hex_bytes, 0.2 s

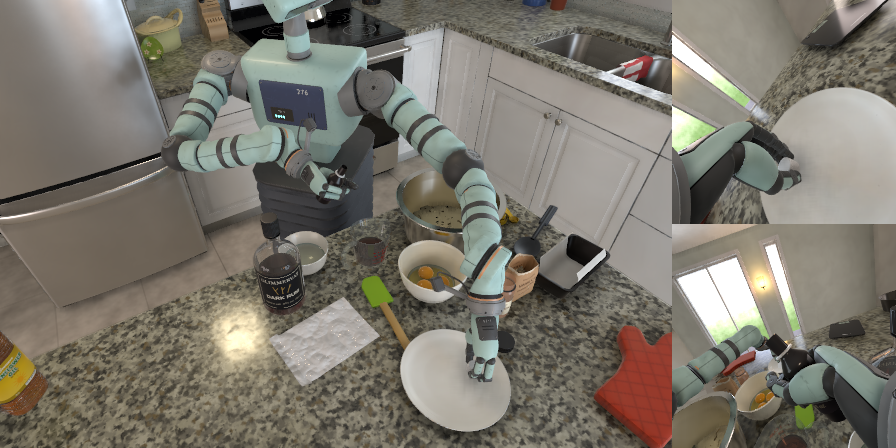R 8 564 741, 90 44 2, 1 2 -100, 0, tips 31 44 97, 17 32 90, 4 24 62. L 216 737 429, -7 100 3, -9 -4 100, 14, tips 13 -27 104, 18 -53 105, 4 -55 105. Camera 1687, -3 66 75, 100 5 0

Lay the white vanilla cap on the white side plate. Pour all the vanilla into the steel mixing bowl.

800800800800800800FFF8008008008008008008008008007FA8087F3800800800FE8800800800800800800800800800
